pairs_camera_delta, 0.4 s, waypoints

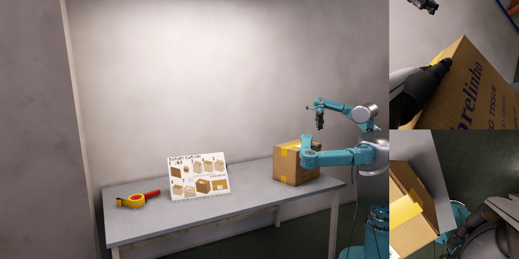R 971 -14 2058, -40 67 -62, 53 72 44, 5, tips 15 33 125, 16 61 126, 6 44 74. L 826 186 1925, 14 87 47, -32 49 -81, 34, tips 55 -104 75, 27 -147 92, 5 -158 96. Base. Camera 1607, -5 -98 -21

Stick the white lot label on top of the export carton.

R: position x=+0 y=+0 z=+3 rotation rx=-0.1 ry=+0.0 rz=+0.0 grip=-1 thumb thumb_x=+0 thumb_y=+0 thumb_z=+0 index index_x=+0 index_y=+1 index_z=+0 middle middle_x=+0 middle_y=+0 middle_z=-1 | L: position x=-14 y=-10 z=-11 rotation rx=-7.2 ry=+0.7 rz=+2.4 grip=-22 thumb thumb_x=+0 thumb_y=+0 thumb_z=+0 index index_x=+1 index_y=+8 index_z=+9 middle middle_x=+2 middle_y=+23 middle_z=+22 | base forward=+0 left=+0 turn_left=-0.1
